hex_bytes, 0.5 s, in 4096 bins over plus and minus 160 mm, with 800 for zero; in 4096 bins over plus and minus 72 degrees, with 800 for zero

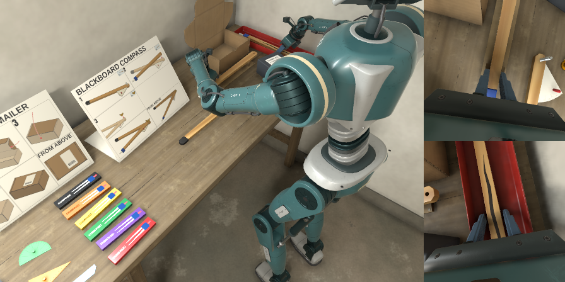R 343 957 1492, -39 87 30, 63 1 78, 38. L -1 937 1191, 29 89 35, 77 -1 -64, 22. Base. Camera 976, 0 74 68, 100 0 0

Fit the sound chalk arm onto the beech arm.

847803757800800800A6F81180B7E8800800800FFF800800800
